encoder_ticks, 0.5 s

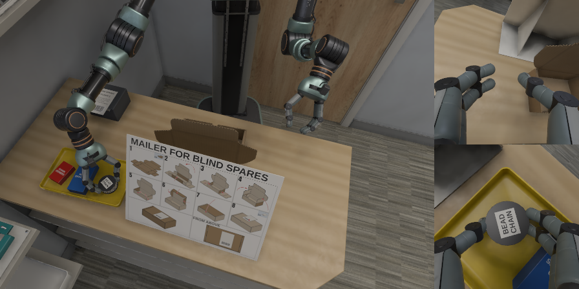R joints 43 30 36 49 -66 29, 671 -475 27, 46 26 -85, 50 -87 0, 45, tips 0 -31 145, 12 33 147, -12 30 146. L joints 12 -5 118 19 -85 85, 586 126 198, 67 -39 -63, -29 -92 27, 31, tips 0 24 145, 12 -24 146, -12 -23 147. Torso joints 741. Base. Camera 1091 -146 905, -53 3 -84, 4 100 1
2538,2391,2462,2610,1293,2374,45,0,-31,145,12,33,147,-12,30,146,2188,1986,3394,2261,1079,3016,31,0,24,145,12,-24,146,-12,-23,147,741,0,0,2048

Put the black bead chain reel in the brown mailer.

2389,2442,2796,2647,1176,2546,30,0,-21,143,12,22,145,-12,23,145,2188,1986,3394,2261,1079,3016,30,0,24,145,12,-23,146,-12,-23,146,741,0,0,2048
